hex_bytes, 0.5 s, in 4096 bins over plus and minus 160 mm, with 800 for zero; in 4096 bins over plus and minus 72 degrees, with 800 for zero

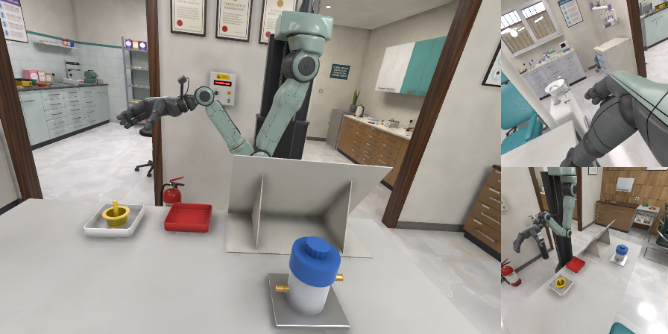R -380 183 805, -44 53 -72, -86 -3 51, 115, tips 19 -13 148, 27 125 149, 5 126 150, -16 126 145. Base. Camera 445, 4 35 93, 99 -10 0

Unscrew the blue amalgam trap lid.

8D780A77D8008008000008008008008008008008008008008008008007FE800801
